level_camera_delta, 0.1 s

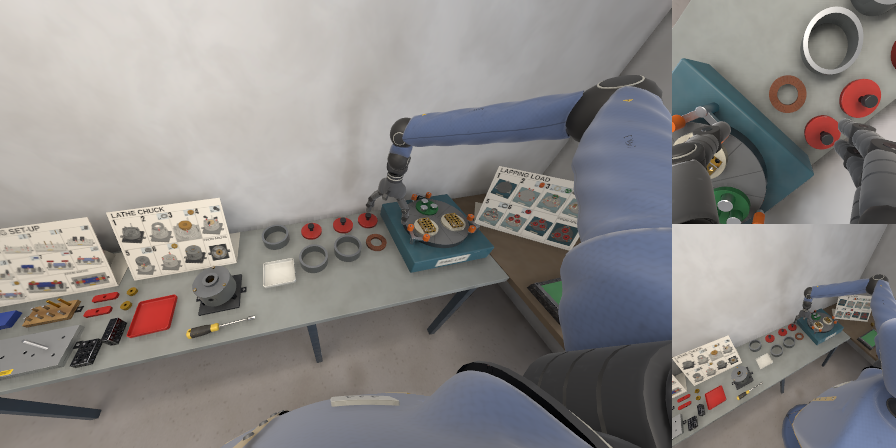R 220 675 713, 0 100 1, -81 -1 58, 140, tips 0 -82 177, 15 80 178, -15 81 178. Base. Head -12 46. Camera 857, 0 72 69, 100 0 0

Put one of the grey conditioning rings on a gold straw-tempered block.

R453513480500500501501t500500500i500500500m500500500 B500500500 E501500
